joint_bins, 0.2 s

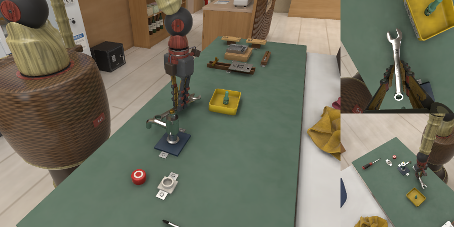R joints -16 12 43 102 0 23 130, 469 127 862, -1 0 -100, 91 -41 -1, 19. Torso joints 260. Camera 695 -522 1302, -31 76 -58, 94 35 -4

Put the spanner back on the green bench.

127 132 131 126 125 123 131 70 128
